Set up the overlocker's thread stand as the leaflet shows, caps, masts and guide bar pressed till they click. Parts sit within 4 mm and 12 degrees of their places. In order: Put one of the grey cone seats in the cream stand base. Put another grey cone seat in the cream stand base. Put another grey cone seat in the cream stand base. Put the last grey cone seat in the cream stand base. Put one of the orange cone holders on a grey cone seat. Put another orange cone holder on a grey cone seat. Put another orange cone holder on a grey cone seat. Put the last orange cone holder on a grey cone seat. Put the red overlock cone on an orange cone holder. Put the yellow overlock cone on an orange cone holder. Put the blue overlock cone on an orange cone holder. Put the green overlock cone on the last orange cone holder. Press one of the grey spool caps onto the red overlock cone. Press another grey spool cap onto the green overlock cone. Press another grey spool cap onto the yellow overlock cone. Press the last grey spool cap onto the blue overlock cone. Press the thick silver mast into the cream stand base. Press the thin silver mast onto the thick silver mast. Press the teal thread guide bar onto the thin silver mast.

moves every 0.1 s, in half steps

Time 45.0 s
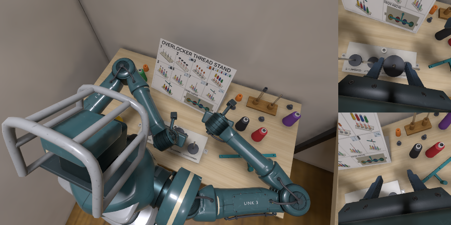C564 R540689333523586545589500454067e577657254 L497702322524587544588499453058e447641363

L494508500
L494516500
L497524500
L500536500
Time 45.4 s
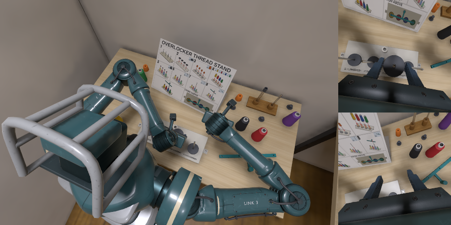C564 R540689333523586545589500454067e577657254 L496706322524587544588499453058e447642363

L501550501
L500572500
L500590500
L500598500
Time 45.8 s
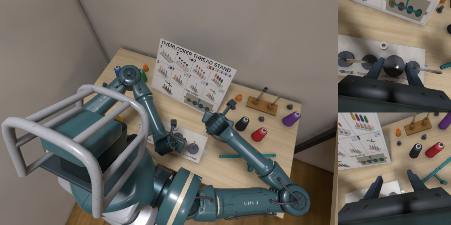C564 R540689333523586545589500454067e577657254 L496722322524587544588500453058e449650362

L500592500500500500500
L500574500e510534490
L500550500
L500526500
